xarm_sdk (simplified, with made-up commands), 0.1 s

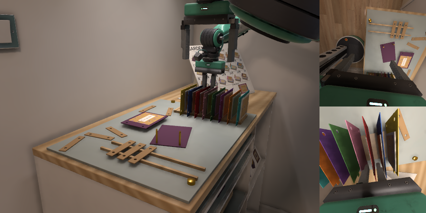R 558 8 99, 2 0 -100, 99 10 2, 22. L 386 369 276, -1 0 -100, 100 2 -1, 110. Base. Camera 94 936 335, 59 -76 -29, -79 -61 0
right.set_servo_cartesian([557.7, 7.5, 99.4, 179.0, 0.2, 95.8])
right.set_gripper_position(168)
left.set_servo_cartesian([385.8, 368.6, 276.5, -179.6, 0.2, 91.3])
left.set_gripper_position(850)
base.move(0.0, 0.0, 0.0)

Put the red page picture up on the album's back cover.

right.set_servo_cartesian([558.5, 7.2, 99.5, 179.0, 0.2, 95.8])
right.set_gripper_position(11)
left.set_servo_cartesian([385.9, 368.6, 276.4, -179.6, 0.2, 91.3])
base.move(0.0, -0.2, 0.0)
